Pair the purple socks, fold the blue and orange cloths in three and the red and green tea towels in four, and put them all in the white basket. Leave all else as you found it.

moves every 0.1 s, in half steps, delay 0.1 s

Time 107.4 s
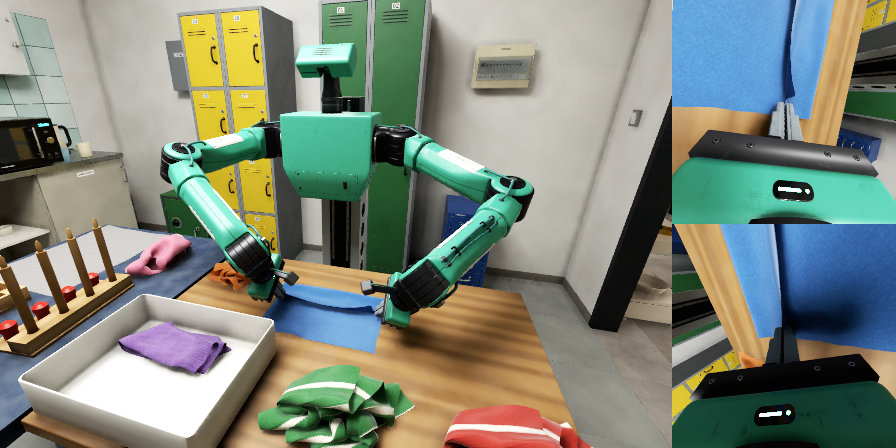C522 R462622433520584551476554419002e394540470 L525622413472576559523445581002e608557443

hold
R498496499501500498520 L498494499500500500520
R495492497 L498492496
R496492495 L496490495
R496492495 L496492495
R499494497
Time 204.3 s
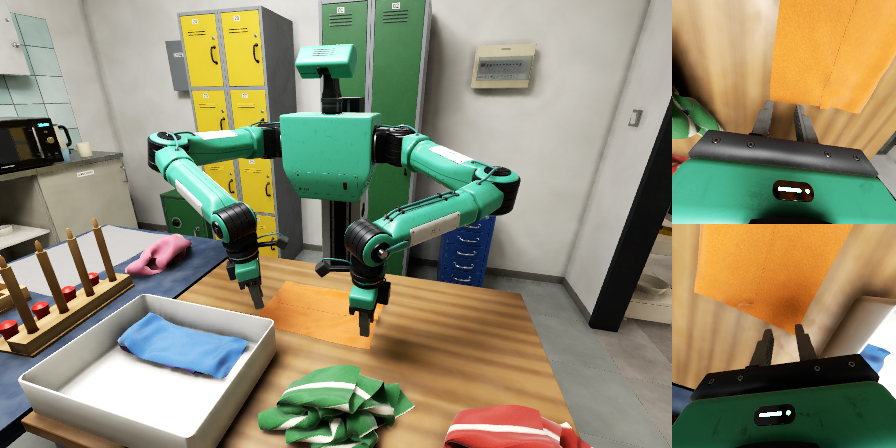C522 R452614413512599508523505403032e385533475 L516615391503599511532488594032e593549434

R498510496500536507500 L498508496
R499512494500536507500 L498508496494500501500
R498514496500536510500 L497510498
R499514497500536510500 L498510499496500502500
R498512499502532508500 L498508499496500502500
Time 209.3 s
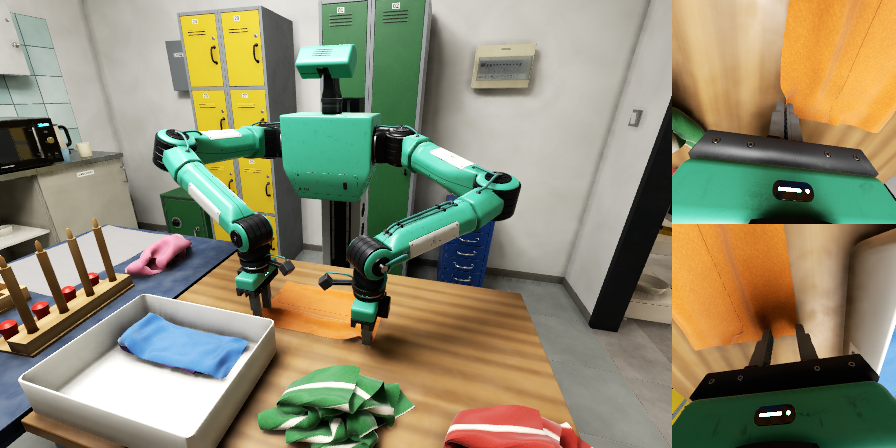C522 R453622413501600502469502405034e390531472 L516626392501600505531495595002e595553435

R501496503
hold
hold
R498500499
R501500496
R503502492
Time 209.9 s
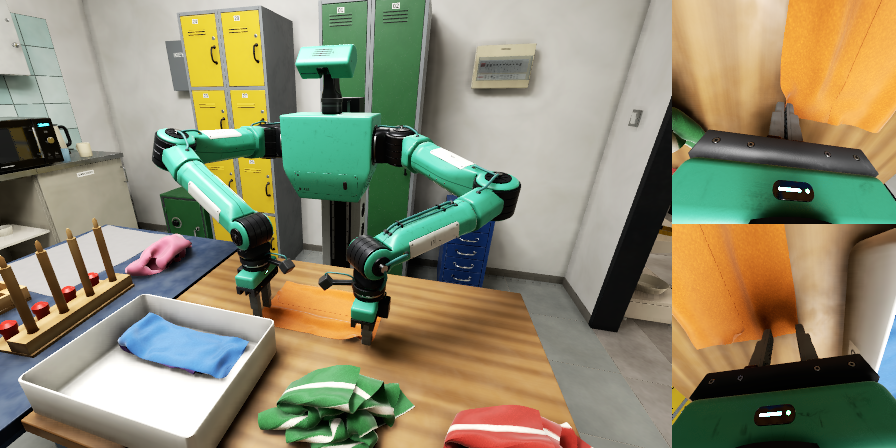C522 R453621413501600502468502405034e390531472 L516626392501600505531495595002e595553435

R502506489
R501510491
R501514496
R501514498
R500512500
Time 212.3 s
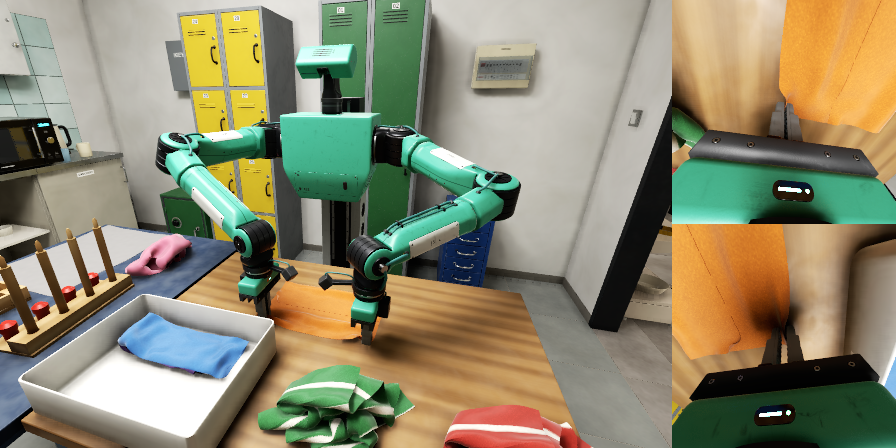C522 R454625412500600501469501405009e392533471 L516626392501600505531495595002e595553435

hold
R499506504500500500494
R498506506500500500494
R499506504
hold
hold
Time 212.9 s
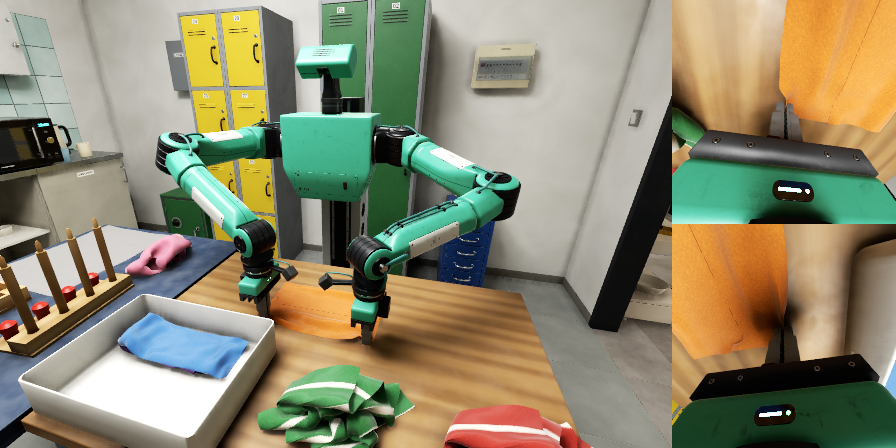C522 R454625412500600501469501405003e392533471 L516626392501600505531495595002e595553435

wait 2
R499500504 L501496503
R498492506 L501486503
R498482506501500498495 L501474506
R500472507 L502464508
R502466511 L504460512
R504464515497500501500 L504460515497500501500
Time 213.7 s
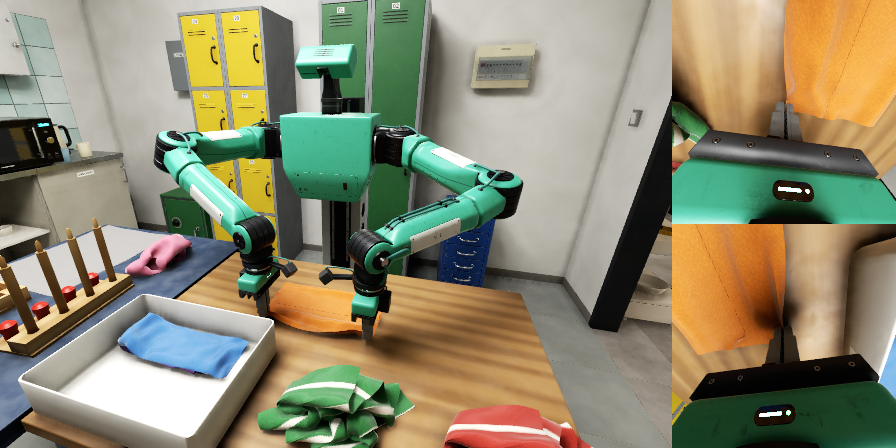C522 R454622413501600502469502405002e391532471 L516621393501600505531495595002e597551435

R504468519494500501500 L505462521494502501500
R504472522493500503500 L507464525491500503500
R505474525492500504500 L510468528491500503500
R508476527491500503500 L510472531491500503500
R510482528489500502500 L509478533488500504500
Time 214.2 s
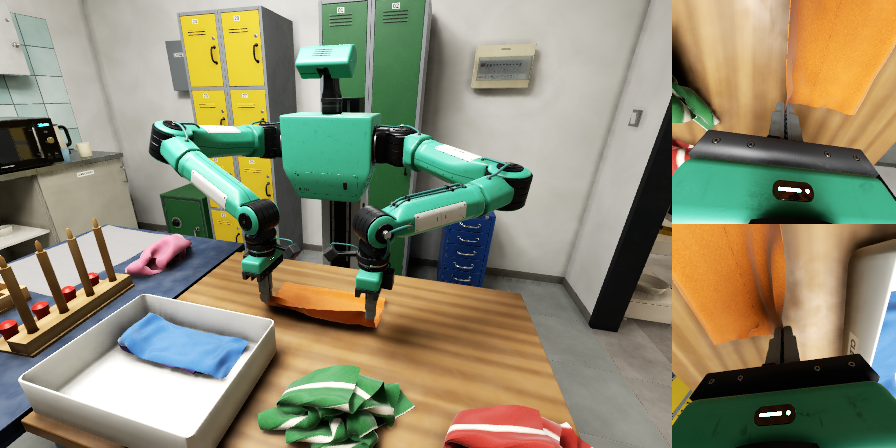C522 R456614418499600497469497405002e389525473 L519612398499600499532501595002e603547438

R508486530488500504500e499476504 L509484536485500504500
R509488533485500504500e498472506 L510488538482500505500
R511490534485500504500 L513490538482500505500
R509494536484500506500 L513492538482500505500
R511498534482500505500 L511498537481500506500
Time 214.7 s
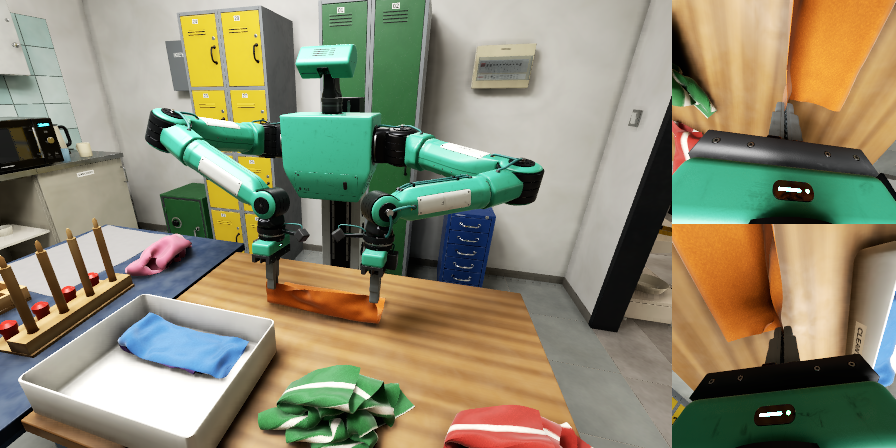C522 R459611425496599485469484406002e387518475 L522608407496599485531516594002e613546444

R509504533479500505500 L512506535481500506500
R507508532479500505500 L512512535481500506500
R507512532481500506500 L512516532479500505500
R507516532481502506500 L510520531479500505500
R508518530481500506500 L508520530481500506500
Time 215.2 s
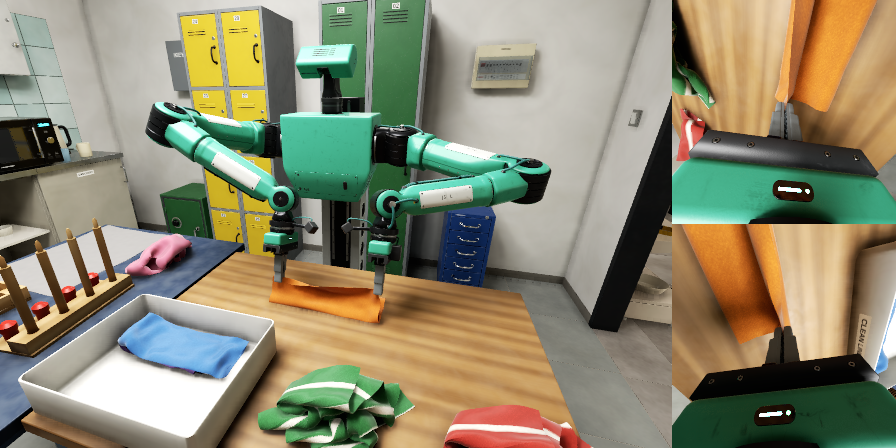C522 R461612433491594468470466411002e389515475 L525610415490594468530534589002e621548451

R510518528482500505500 L510522528482500505500e519510518
R509520526484500506500 L508526527482500505500
R507522525485500504500e523518484 L507528525485500504500
R505522521488500504500e522518486 L505526521488500504500
R503520517491500503500e518520488 L506522516491500503500
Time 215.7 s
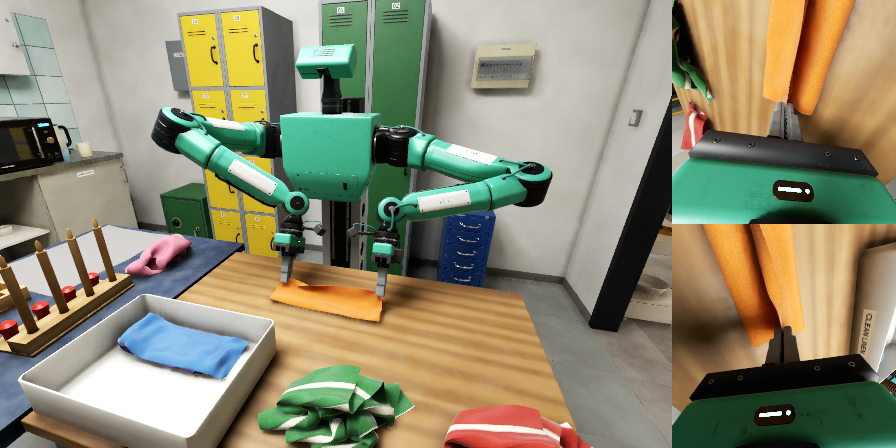C522 R464618440486587453472451417002e394518472 L528617422486587453528549583002e626551456

R502516511491500503500 L504518512492500502500
R500510507 L502510508493500503500
R501504506497500501500 L498506506
hold
hold
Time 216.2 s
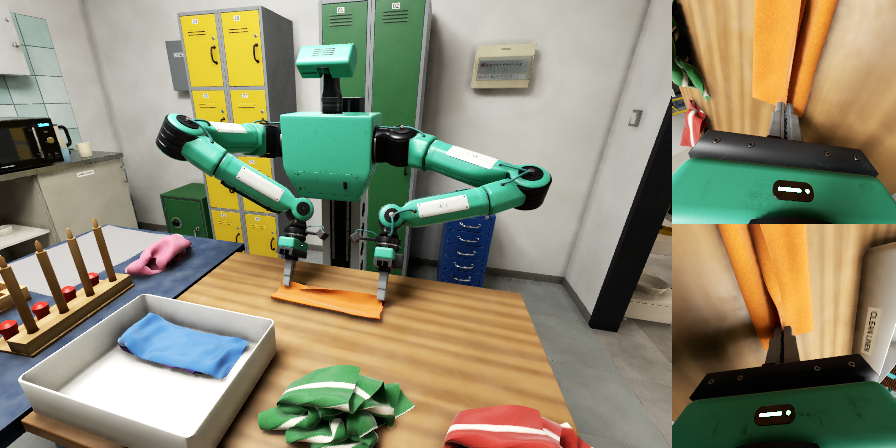C522 R464621443485584448473446420002e397522470 L528621425484584448527555579002e628554458

hold
R499498502500500500520 L501496503498500499520
R499494504 L501494506
R500492507 L502492508
R502492511 L500490510
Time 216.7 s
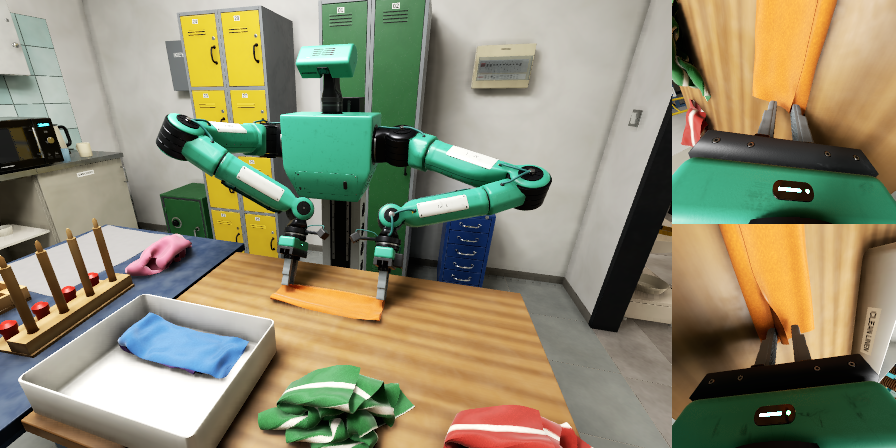C522 R465621443485584448473446420022e397522470 L529621425485584447527555579022e628554458

R502492511 L502492511
R502494508
R499498504 L499498504
hold
hold
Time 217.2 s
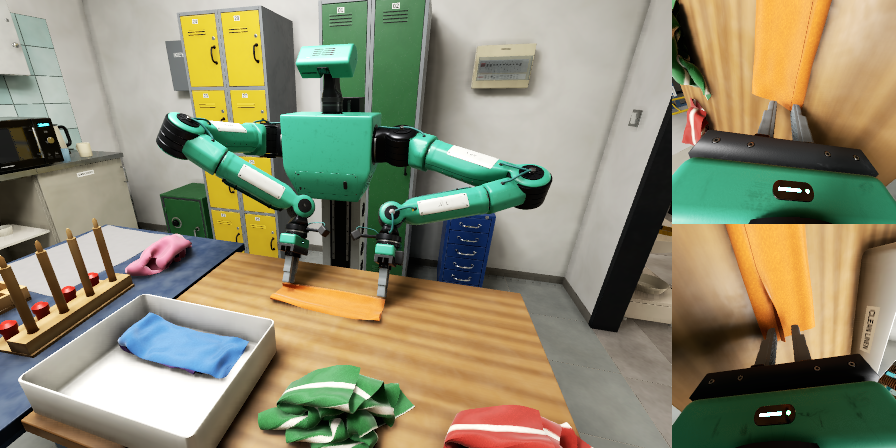C522 R465620444485584448473446420022e397521470 L529620427484584447527555579022e628554459

R501496513500500500528 L502496511503500499529
R505496525501500498500 L506494523
R510494538504500498500 L508492535504500498500
R510492546506498499500e506494499 L512492540506500499500
R508486537511490502500 L512488532512490501500
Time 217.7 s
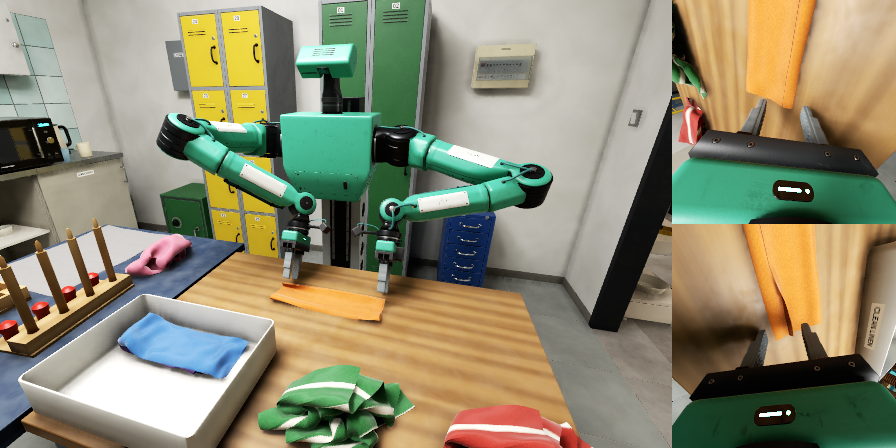C522 R467619450486585450473448419050e397522470 L530619432485585450527552581051e629553460

R504482522515480506500 L511482520515480503500
R499480512517474507500 L506478509517472507500
R494480505517470507500 L503478502518468510500
R493476503517468507500 L503478499518468510500
R493476500519466508500 L504478498516468509500
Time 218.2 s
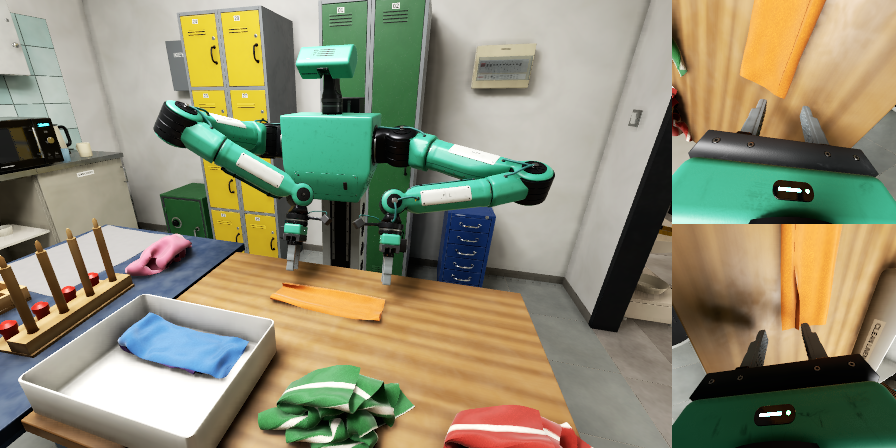C522 R467615454490591459494459409050e396514472 L533615435490591460506541591051e631552461

R493478500518466510500e494458515 L503478495516468509500
R493482500516468509500e498462513 L501480496518468510500
R494486501516468509500 L501484496518468510500
R494490501516468509500 L501490496517466507500
R497494498515466506500 L499494494515466506500
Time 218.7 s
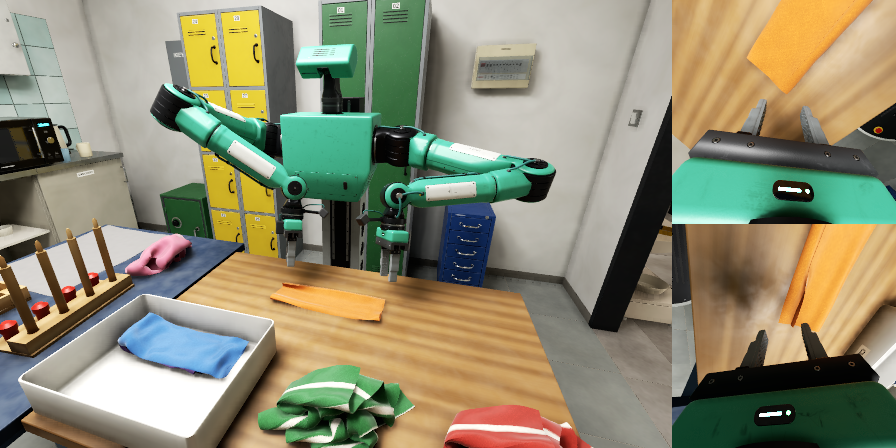C522 R465610454493596471525474407050e394504476 L534610433492596472475525593051e630549460

R498498496514464505500 L497498493512466504500e484498484
R500500493511464502500 L496500492511464502500
R503502492511464502500 L491500492511464502500
R502504489511464502500 L488502492511464502500
R504504488509464501500 L488504489509464501500
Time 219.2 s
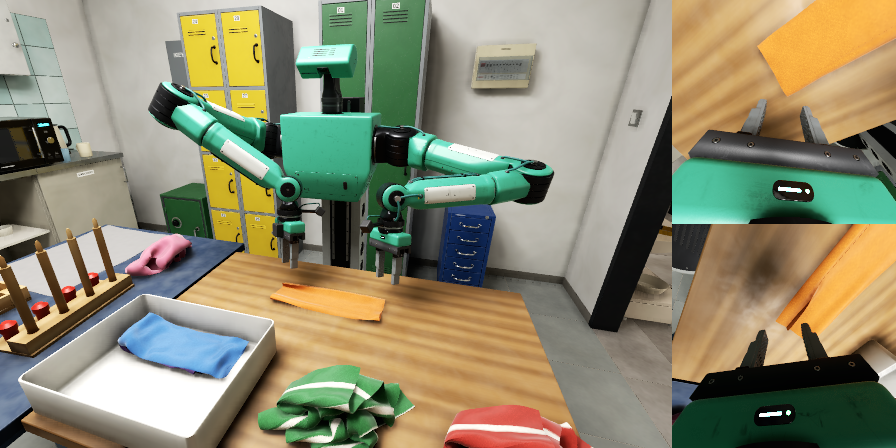C522 R466610451497598482558487419050e393503477 L532610431497598482442513581051e626550455

R503504485509464501500 L485506487511464502500
R501506484511464502500 L482506488511464502500
R504510481512464501500 L480508486511464502500
R505512479512462501500e507520490 L479512485509464501500
R505514479509462501500 L476514486509464501500e470508477
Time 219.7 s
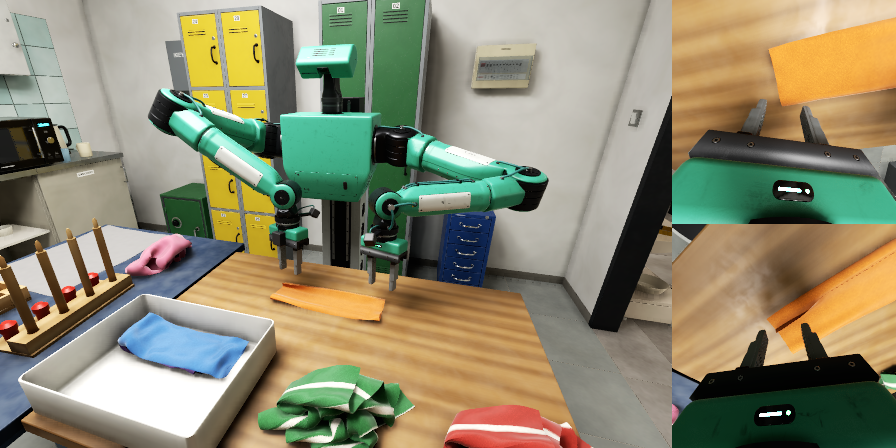C522 R467613447500600491579494439050e392507476 L529613427500600491421506561051e621553451

R506514477509464501500 L476516486511464502500
R505514479509470501500 L476514486509470501500
R504514483506474502500 L478514490507474500500
R504512488504480501500 L484510491504480501500
R503508492503486499500 L489506495503486502500
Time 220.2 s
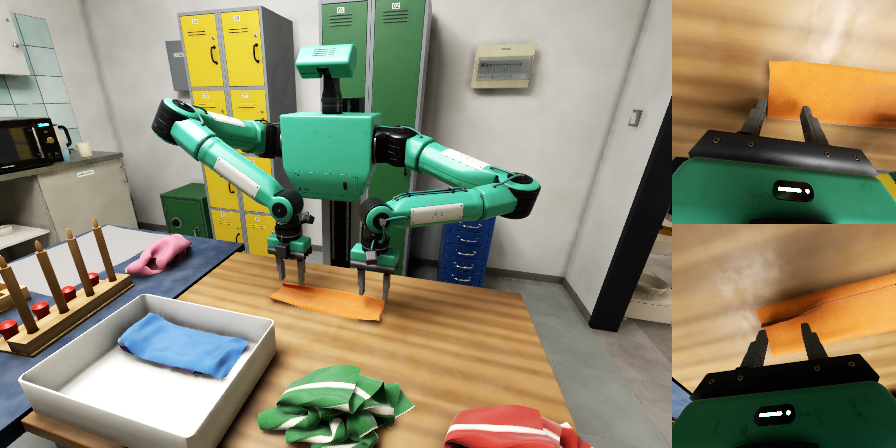C522 R468617440500600499594500466050e395514472 L522617423501600499406501535051e612556445

L494502498
R500500500500498500500
R499498502
hold
hold
R497502501 L499502502
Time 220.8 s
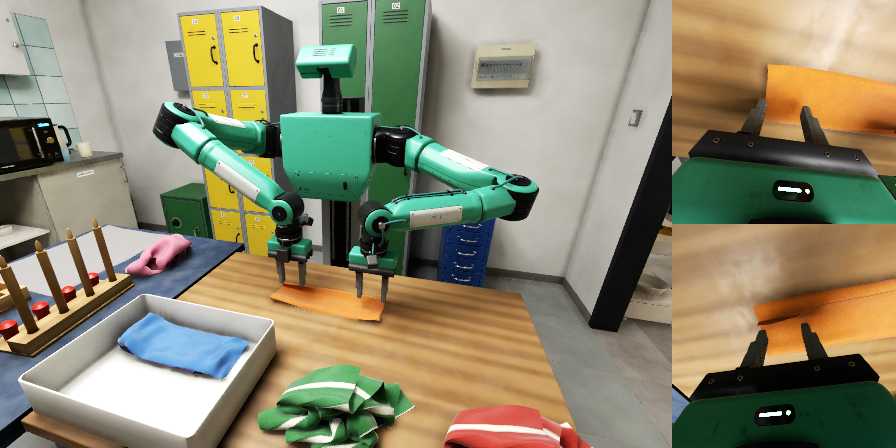C522 R469618440500600500595500469050e396515472 L522618422500600500405500532051e612557445

R497506498 L497506501
R493510495 L496510499
R495514494 L496514499
R495518497 L497520501
R497520501 L499522502
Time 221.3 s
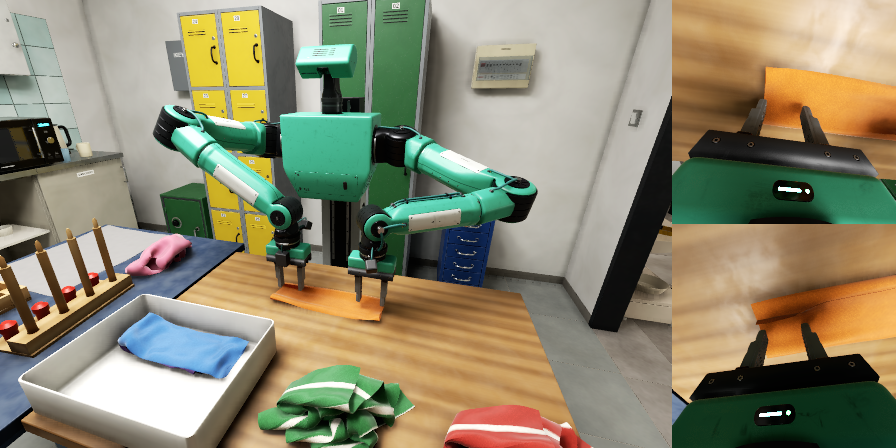C522 R468621438500600500595500469050e396516471 L521621422500600500405500532051e611558445

R499520502 L499518502
R499516502 L499514502
R499512502 L499510502
R498508503 L499508502
hold
